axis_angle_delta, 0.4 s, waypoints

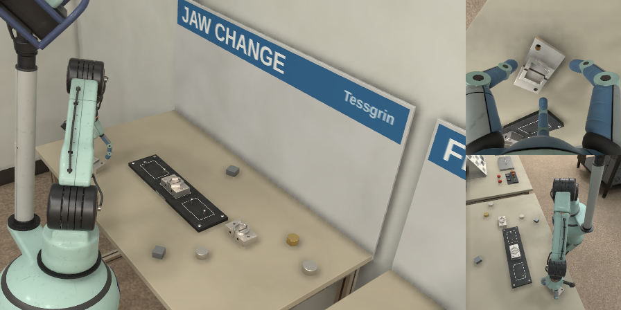R 250 524 45, 0 1 -100, 91 42 0, 93, tips 0 -54 146, 47 28 147, -47 27 146. Base. Camera -412 -1093 1128, 54 66 -53, 80 -60 7

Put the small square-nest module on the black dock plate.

position: 0.0 -0.1 -2.8; rotation: 0.91 -0.42 0.04 0.1; gripper: 6.9; thumb: 0.0 1.0 0.0; index: -1.0 -0.7 0.0; middle: 1.1 -0.6 0.0
